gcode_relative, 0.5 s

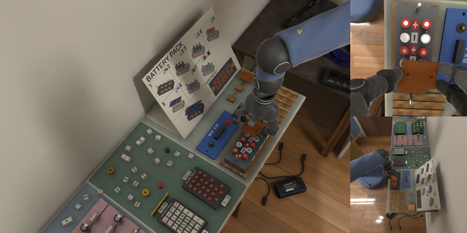R 673 -82 120, 1 0 -100, 87 49 1, 54, tips 0 -21 179, 15 55 178, -15 56 179. Base. Camera 227 318 1092, 53 -15 -83, -40 -91 -9

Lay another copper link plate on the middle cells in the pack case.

G91 G1 X-15.0 Y7.0 Z-20.4 A0.0 B0.0 C0.0 S39.5
